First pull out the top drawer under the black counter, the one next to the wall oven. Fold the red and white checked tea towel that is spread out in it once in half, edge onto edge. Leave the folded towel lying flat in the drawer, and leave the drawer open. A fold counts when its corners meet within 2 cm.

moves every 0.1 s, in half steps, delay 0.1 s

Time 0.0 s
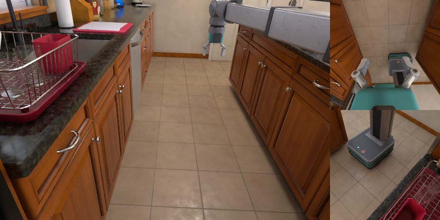C530 R557568501500600500600500496070e564519477

hold
R485500487499500504500
R463500465498498509496
R438498442497498515500
R417496423495496522495
R406494411494496526500
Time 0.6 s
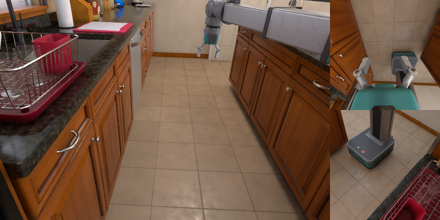C530 R544567489489599497599511498064e557519467

R405492409494496526496
R405490407494496526500
R405488409494496526497
R405486409494496526500
R405484409494496526497
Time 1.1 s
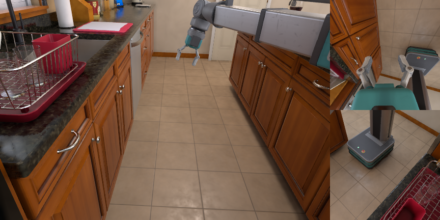C530 R521565467468594492595532500057e547519451

R407482408494496526500
R407478408494496526496
R407476408494496528500
R409474408494496528496
R409472406494496526500
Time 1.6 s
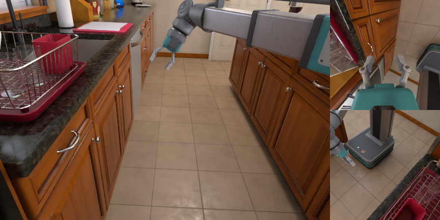C530 R495560442447584485584554502050e535519430

R409470406494496526497
R411468407494496528500
R413466407494496528497
R415466405494496526500
R417464404494496526496
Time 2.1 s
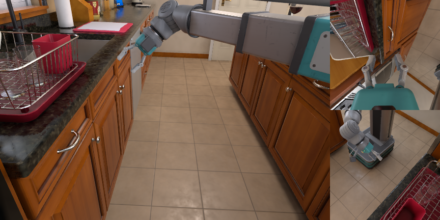C530 R471552416429567479569573501043e522519409

R417460404494496528500
R419458406494496528500
R427462416494496526500
R444468433494496520500
R466480460497498513500
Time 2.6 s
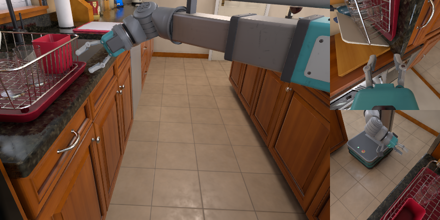C530 R448542390416546472549587499039e507519387

R486490485
hold
hold
hold
R500502500
R500510500e500510500
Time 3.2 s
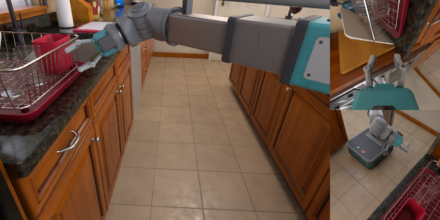C530 R446540388415544472546589498039e506519385

R500520500e502520500
R500530500e502530500
R500536500e502536500
R500544500e500540500
R500552500e498542500
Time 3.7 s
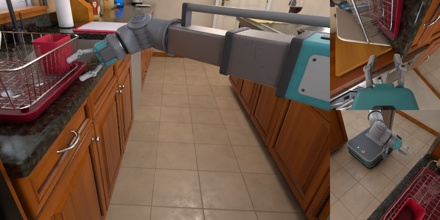C530 R446548388415544472546589498039e506525385

R500554500e498544498
R500552500e500544500
R502552500e500544500
R502550500e500544500
R500548500e500542500
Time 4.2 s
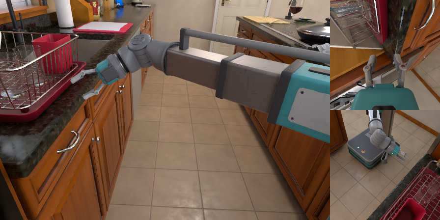C530 R447561388416546472548588499039e506537385

R500552500e498544500
R500552500e498544500
R500550500e500544500
R500550500e500544500
R500548500e500542500
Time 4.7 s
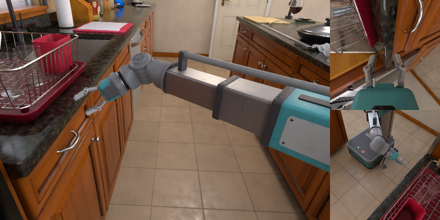C530 R447575388416546472548588499039e506552385

R500548500e500544500
R500550502e500544500
R500548502e500544500
R500548500e500544500
R500550498e500544498
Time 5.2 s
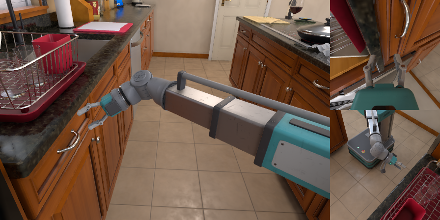C530 R447586388415545472548588499039e506562385

R500550500e500542498
R500550500e500542500
R500548500e500544500
R500544500e502544500
R500534500e504542501
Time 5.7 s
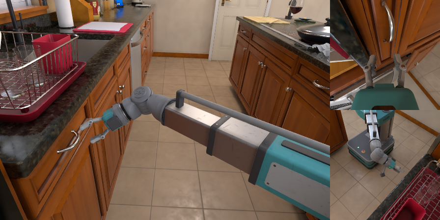C530 R446599388415545472547588499039e506577385

R500524500e502528500
R500512500e502514500
hold
hold
R491506506501500496497
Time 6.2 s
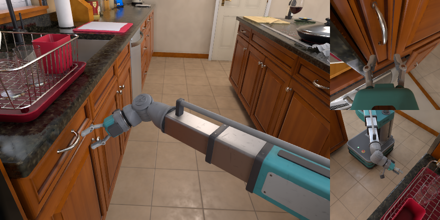C530 R446603388415544472546589498039e506581385

R479512515500500492500
R468518524499500486500
R463522525498500484500
R463524519500500484500
R468522511500500484500
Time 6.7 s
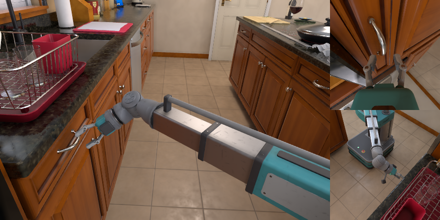C530 R438608393421554472557582498039e496581391

R472520504500500484491
R478518501499500486500
R488510501500500492500
hold
R500500500
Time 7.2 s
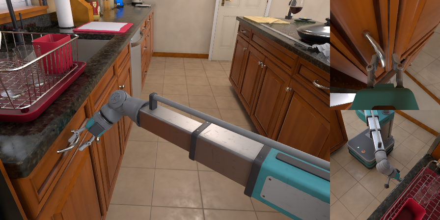C530 R434611394427562472565576498030e488581392

R500500500500500500470
hold
hold
hold
hold
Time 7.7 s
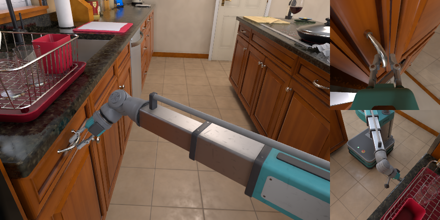C530 R433610394426561472564577498016e488581392

hold
hold
hold
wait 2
R506504499498500500500
R514500499498500502500
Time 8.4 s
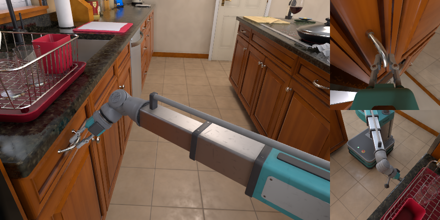C530 R433610394425560472563577499015e489581392

R531498499498500502500
R551496499
R577496497
R596496497
R606496496
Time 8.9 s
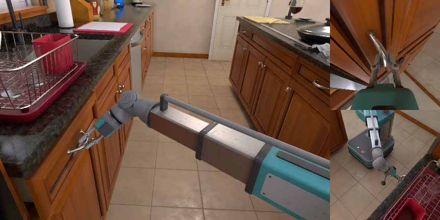C530 R446610394425559471562579499015e503581391

R606496496498502500500
R604496497
R602496497
R602496497
R602496497
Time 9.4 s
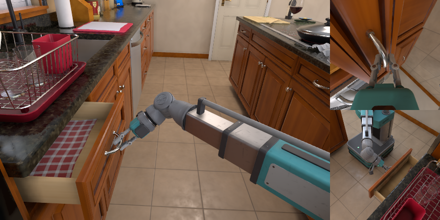C530 R470610393425559471562579499015e524581388

R602496497
R602496497
R604496497
R602496497
R602496497
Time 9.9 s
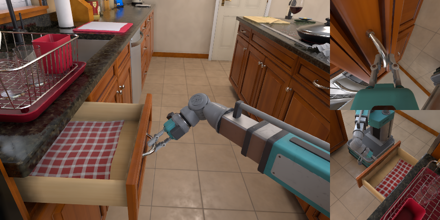C530 R498610392425559471562579499015e549581385

R602496497
R602496497
R600496498
R588496498
R571496498
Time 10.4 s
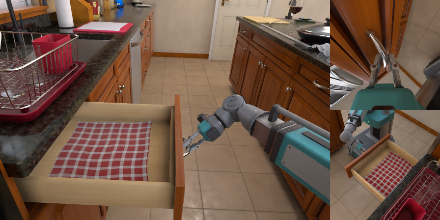C530 R525610391425559472562579499015e572581382

R551496499
R535496500
R518496500
hold
hold
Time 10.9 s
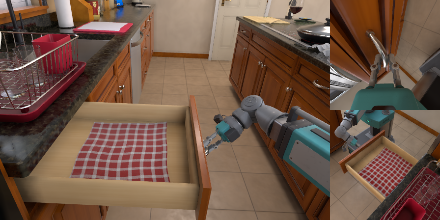C530 R536610390425559472562578499015e582581381

R504496501498502502510
R504494501498502502513
R508494500499500504500
R510494500499500506512
R516494498
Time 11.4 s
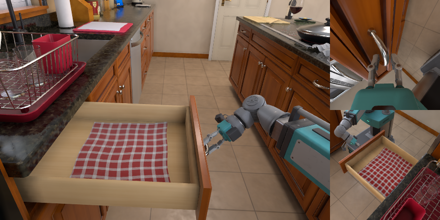C530 R538609390423557472560580498029e584581381

R516496500499500504500
R510498500
hold
hold
hold
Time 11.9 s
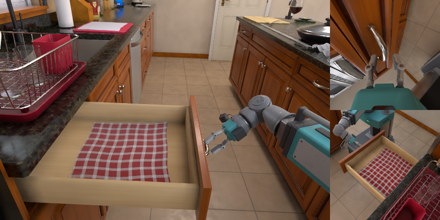C530 R540608390421555472558582498034e586581381

R500496500
R500482500e500482500
R500466500e500466500
R500454500e502458500
R500452500e502456500
R500458500e500456500
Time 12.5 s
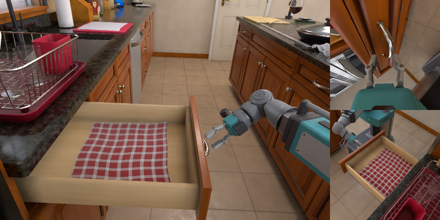C530 R540602390421554471557582498034e586575381

R500472500e500470500
hold
hold
hold
hold
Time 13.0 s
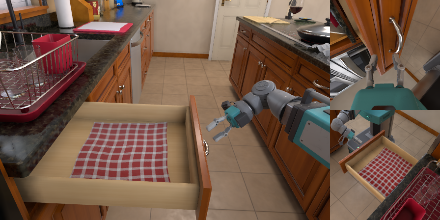C530 R540596390421555472558582498034e586569381

R499484506500500510500
R499466515501502524497
R497450521504502536500
R485438524505504542489
R454444523511510539500
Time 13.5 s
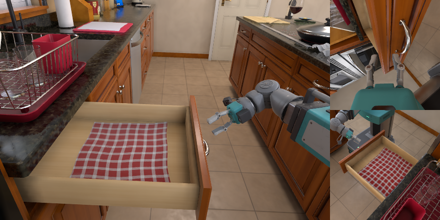C530 R540588394412538473540592499030e590569383

R424458517515516529487
R403480508515518513500
R396500501513518501488
R395514497513520493500
R397526497513520487489
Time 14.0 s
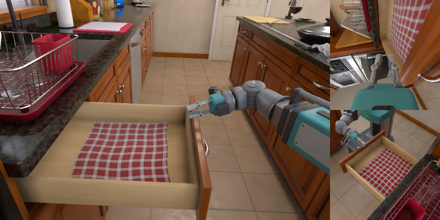C530 R517582397404527491526596507008e572569378

R403538498515520476500
R414550501515520468500
R437558504514520462500
R460562505513518456500
R475558506513516456500
